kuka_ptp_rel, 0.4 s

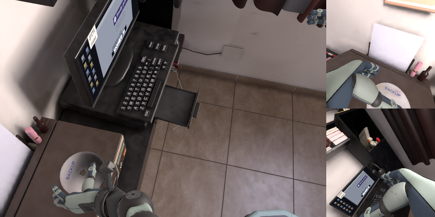R joints 143 58 60 126 26 20 44, 530 -104 420, 41 91 -10, 89 -42 -19, 81, tips 13 -10 103, 18 89 104, 3 90 105, -11 90 102. L joints 110 77 73 93 50 40 26, 588 535 210, 84 -9 -53, -1 -99 15, 81, tips 13 11 103, 18 -89 104, 3 -90 106, -11 -90 102. Torso joints 665. Camera 339 478 880, 39 -29 -88, -54 -84 4

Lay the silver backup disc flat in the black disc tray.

R: PTP_REL {A1 -0.03, A2 -0.03, A3 -0.01, A4 -0.05, A5 -0.03, A6 -0.01, A7 -0.01}
L: PTP_REL {A1 -2.44, A2 -3.84, A3 -1.60, A4 -5.63, A5 -4.71, A6 -1.61, A7 -1.22}
